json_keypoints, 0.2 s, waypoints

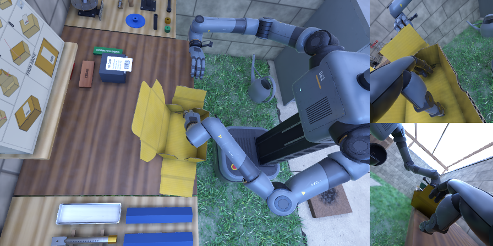R 531 -233 834, 2 74 -68, 0 68 74, 62, tips 17 8 124, 27 86 125, 6 86 125, -16 86 121. L 561 21 778, 0 -3 -100, 3 100 -3, 83, tips 15 5 123, 28 -94 125, 6 -95 124, -17 -95 121. Base. Camera 739 359 1636, -16 -38 -91, -99 3 16
{"right": {"points": [528.4, -321.5, 914.9, 530.9, -260.8, 803.6, 531.2, -205.5, 863.9], "thumb": [16.9, 7.7, 123.7], "index": [27.1, 85.9, 124.7], "middle": [5.6, 86.1, 124.5], "ring": [-16.1, 86.2, 121.4]}, "left": {"points": [560.4, 23.7, 897.8, 562.1, 72.1, 776.5, 559.4, -30.9, 779.1], "thumb": [15.2, 5.2, 122.7], "index": [27.9, -93.8, 125.0], "middle": [5.6, -95.1, 124.5], "ring": [-16.9, -95.0, 121.2]}, "base": [0.0, 0.0, 0.000]}

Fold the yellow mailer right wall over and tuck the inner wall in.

{"right": {"points": [529.1, -321.6, 914.4, 531.5, -260.9, 803.2, 531.9, -205.6, 863.3], "thumb": [16.5, 7.6, 123.6], "index": [27.0, 85.9, 124.8], "middle": [5.6, 86.4, 124.6], "ring": [-16.4, 86.9, 121.3]}, "left": {"points": [559.6, 23.9, 893.1, 559.2, 62.0, 771.5, 557.5, -23.5, 774.9], "thumb": [17.5, -4.8, 124.4], "index": [28.0, -90.7, 125.0], "middle": [5.6, -93.2, 124.5], "ring": [-17.2, -95.3, 121.2]}}
